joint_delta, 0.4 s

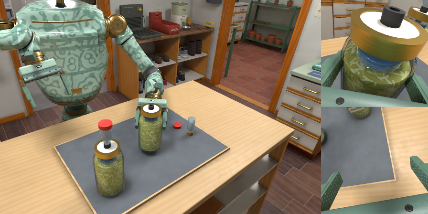R joints 103 43 -87 123 -136 90 43, 491 -108 1087, 48 22 -85, 26 -96 -10, 110. L joints 29 33 -24 101 -149 38 -11, 628 199 981, 85 -45 -27, -46 -89 0, 89. Torso joints 336. Base. Camera 1274 -95 1482, -77 39 -51, 43 90 4

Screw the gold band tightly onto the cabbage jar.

R480610487586441424440501 L536472545401446489528490 T501 B500500500
